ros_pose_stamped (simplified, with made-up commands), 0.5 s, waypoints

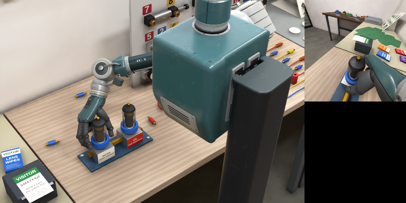R 424 39 77, -45 4 -89, 9 100 0, 71, tips 15 4 125, 23 90 126, 7 90 126, -10 40 66, -21 39 60. Base. Camera -480 708 1136, 55 -55 -63, -71 -71 1
pose: {position: {x: 0.4237, y: 0.0395, z: 0.0772}, orientation: {x: -0.042, y: -0.971, z: -0.009, w: 0.234}}
gripper: {position: 0.0709}
thumb: {thumb_x: 0.0151, thumb_y: 0.0039, thumb_z: 0.1246}
index: {index_x: 0.0235, index_y: 0.0899, index_z: 0.1257}
middle: {middle_x: 0.0067, middle_y: 0.0898, middle_z: 0.1257}
ring: {ring_x: -0.0097, ring_y: 0.0402, ring_z: 0.0657}
little: {little_x: -0.0210, little_y: 0.0388, little_z: 0.0597}
base: {forward: 0.0000, left: 0.0000, turn_left: 0.000}

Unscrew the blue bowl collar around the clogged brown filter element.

pose: {position: {x: 0.4235, y: 0.0401, z: 0.0777}, orientation: {x: -0.033, y: -0.971, z: -0.007, w: 0.235}}
gripper: {position: 0.0467}
thumb: {thumb_x: 0.0152, thumb_y: 0.0173, thumb_z: 0.1247}
index: {index_x: 0.0235, index_y: 0.0760, index_z: 0.1257}
middle: {middle_x: 0.0067, middle_y: 0.0798, middle_z: 0.1258}
ring: {ring_x: -0.0098, ring_y: 0.0410, ring_z: 0.0651}
little: {little_x: -0.0216, little_y: 0.0389, little_z: 0.0591}
base: {forward: -0.0006, left: -0.0009, turn_left: 0.000}
